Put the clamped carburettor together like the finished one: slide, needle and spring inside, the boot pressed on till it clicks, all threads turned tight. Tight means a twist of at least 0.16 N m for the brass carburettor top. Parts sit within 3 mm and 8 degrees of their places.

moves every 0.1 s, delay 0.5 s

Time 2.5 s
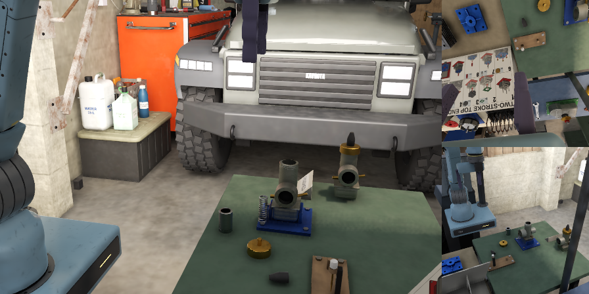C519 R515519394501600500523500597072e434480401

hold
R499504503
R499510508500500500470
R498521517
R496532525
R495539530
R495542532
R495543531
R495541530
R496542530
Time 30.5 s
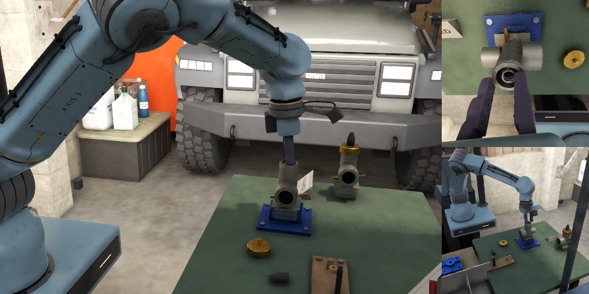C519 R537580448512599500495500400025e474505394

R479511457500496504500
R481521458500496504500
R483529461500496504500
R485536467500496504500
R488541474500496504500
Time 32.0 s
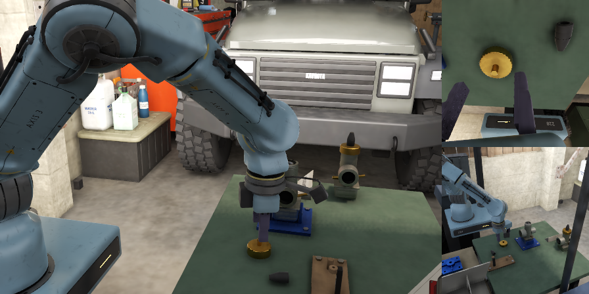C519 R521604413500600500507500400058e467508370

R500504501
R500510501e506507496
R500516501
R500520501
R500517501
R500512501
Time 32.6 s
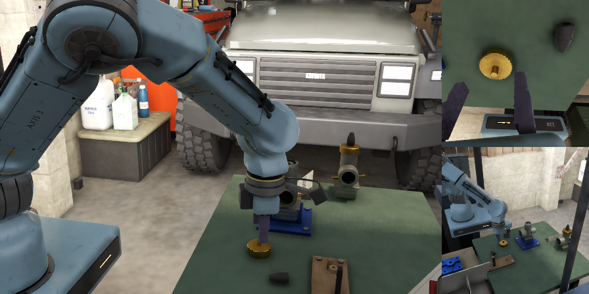C519 R521604413500600500507500400058e467508370

R500505501
R500502502
hold
R500500500
R500499500500500500477
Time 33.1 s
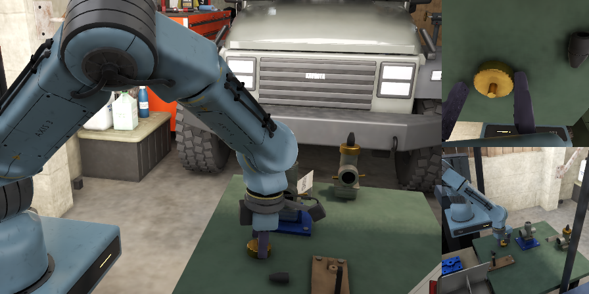C519 R521613413500600499507499400058e472513370

hold
R500500500
hold
hold
hold
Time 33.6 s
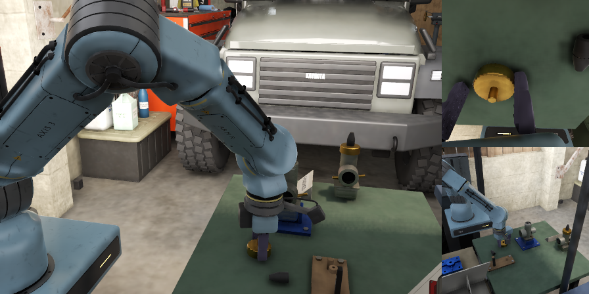C519 R521613414500600499507499400055e473513370

hold
hold
R500492500
R501481501
R502466504
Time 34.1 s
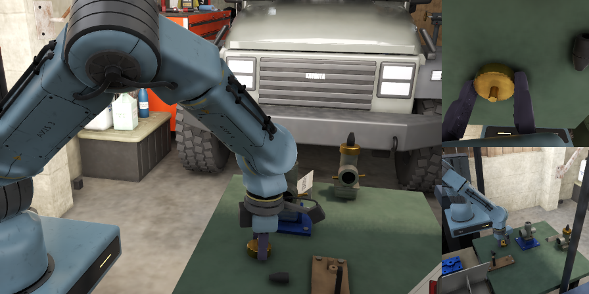C519 R521613414500600499507499400045e473513370

R505455508
R508450514
R511453520
R515457527
R517462532
R520468536
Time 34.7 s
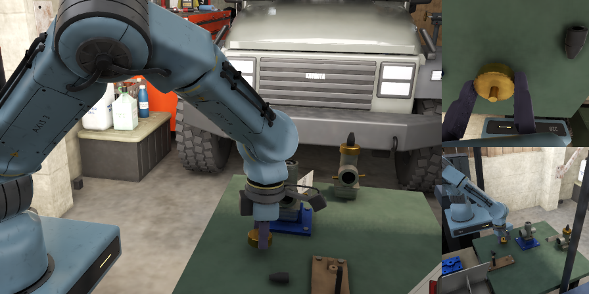C519 R522603415500600500507500400045e467506372

R521474539e519507526
R520490537
R518502532
R510509518
R503509505
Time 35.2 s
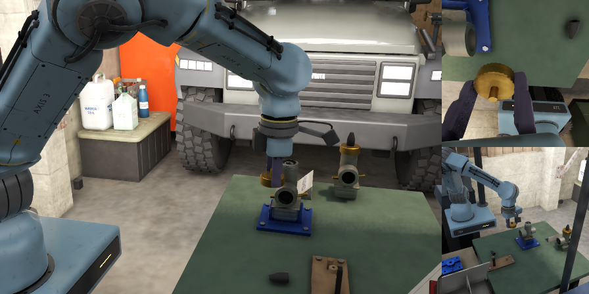C519 R528581427500600500507500400045e466502381

R500506499
R500503500
R500501500
hold
hold
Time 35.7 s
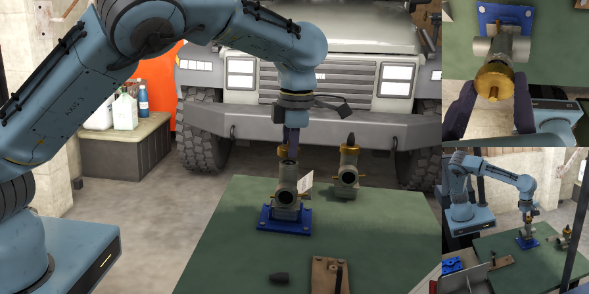C519 R537576445500600499507499400045e476507393

R500502500
R500505500
R501505500
R501504500
R500502500
R500501500
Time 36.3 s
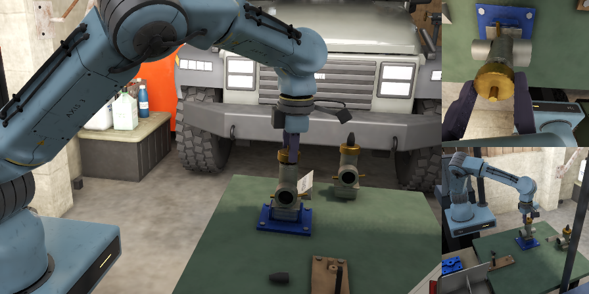C519 R537578444500600500507500400045e477508392

hold
hold
R500502500
R500504500
hold
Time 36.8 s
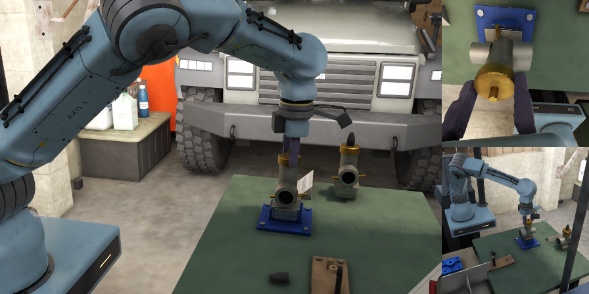C519 R537580444500600500507500400045e477508392

R499501500500503500500
R497501500500514500500
R494501500500527500500
R492502502500539500500e487484517
R490502504500549501500e481477532
R491501506500551501500e483481530
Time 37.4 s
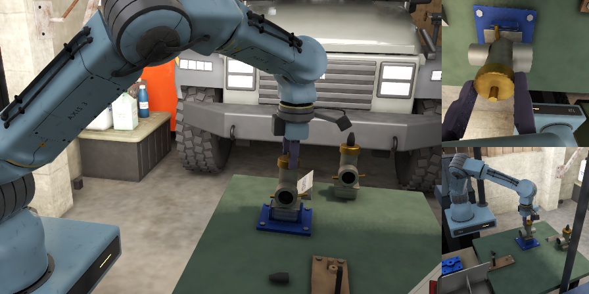C519 R537581444500600500505500400045e478509392

R492501507499550500500
R494502509499550500500
R495502510500551501500
R497502511500553501500
R500502511500552501500
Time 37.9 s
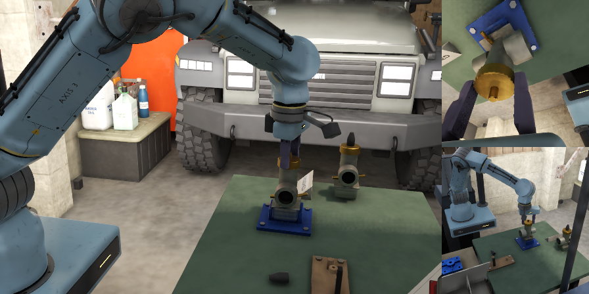C519 R533581445500600500435500424045e471500402

R502502511500551501500
R504502511500552501500
R506502510500552501500
R508502509500553501500
R509502507500554500500
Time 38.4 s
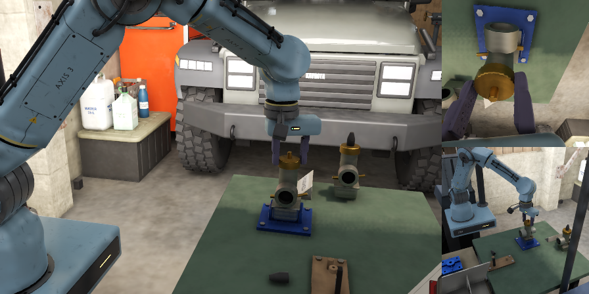C519 R531581450501600500401501511045e467497412

R510502505500555500500
R511502503500555500500
R512502500500555500500
R511502498500555500500
R510502496500554500500
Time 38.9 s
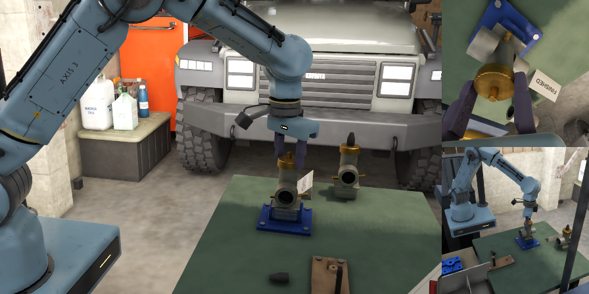C519 R534581455500600500457500590045e467498422

R509503493499555500500
R508503491499555500500
R506502490500555500500
R504502489500556500500
R501503488499555501500
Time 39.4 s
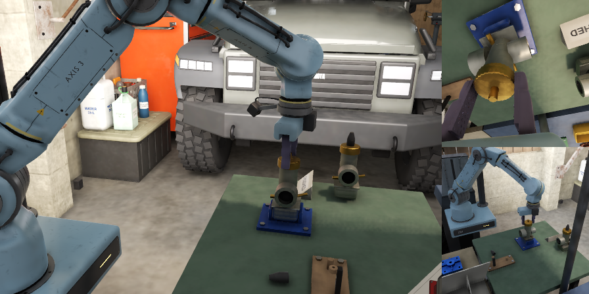C519 R539581455500600500547500588045e468500428

R499503488499555501500
R496503489499554501500e496499508
R494503490499555501500
R492503491499554501500
R491503493499554501500
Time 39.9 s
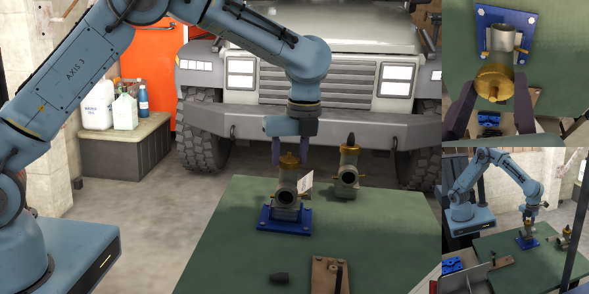C519 R542581450501600500600499493045e467502436

R490502495499550501500
R491502497499541500500
R493502499499529500500
R495502500499518501500
R497502500499510501510
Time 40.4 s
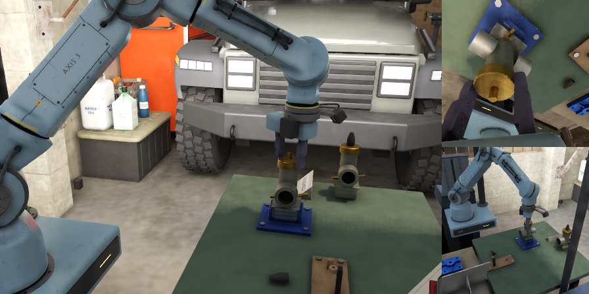C519 R540581445501600500545500411045e464501442

R498502500499504501509
hold
R500501500500499500500
hold
hold
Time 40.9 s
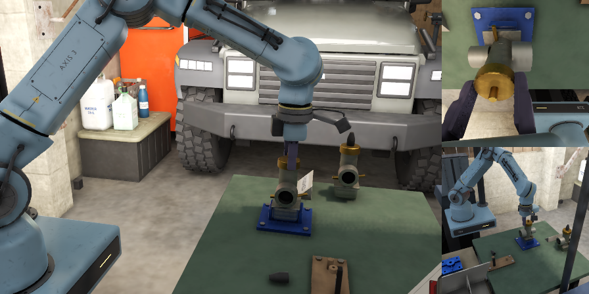C519 R537581444501600500496500400048e461501446

R503500499500486500500
R506500498500471500500
R510500499500458500500
R511500503500449500500
R510500506501446500500
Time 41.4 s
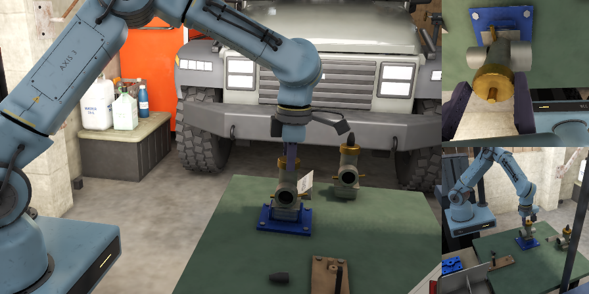C519 R536582444500600500496500400054e461501446

R508500509501445501500
R507500510500446500500
R505501512500445500500
R502500512500445500500
R500500512501445500500
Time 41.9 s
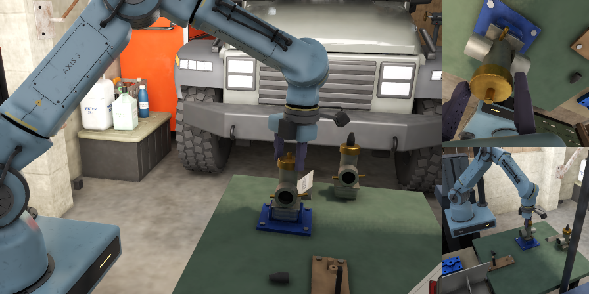C519 R541582445501600500569500428054e466501439

R497499512501446500500
R494500511500446500500
R492500510500446500500
R491500508500446500500
R489500505500446500500
